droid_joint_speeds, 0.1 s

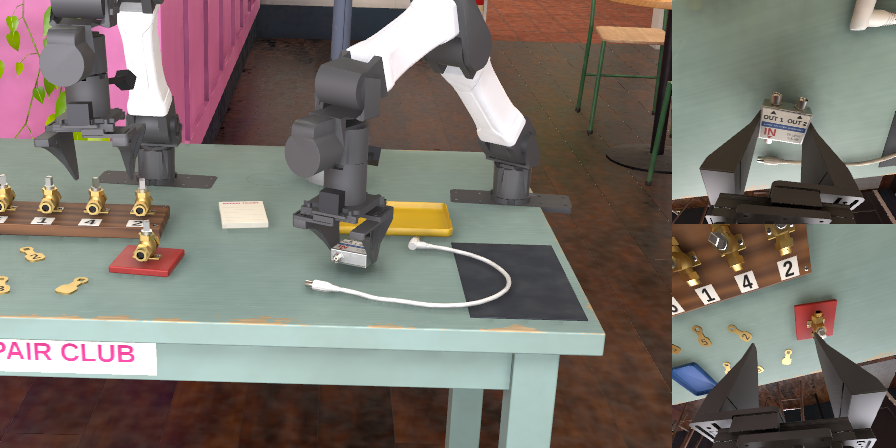R joints 0 22 79 77 87 -1, 399 -291 919, 5 6 -100, -2 100 6, 75. L joints 33 46 62 72 89 12, 405 64 825, -1 -1 -100, 35 94 -1, 54. Camera 1857 145 1390, -94 -7 -34, -9 100 3

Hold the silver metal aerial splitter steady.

[0.00, 0.00, 0.00, 0.00, 0.00, 0.00, 0.00, -0.12, -0.10, 0.29, -0.12, -0.01, 1.36, 0.41]
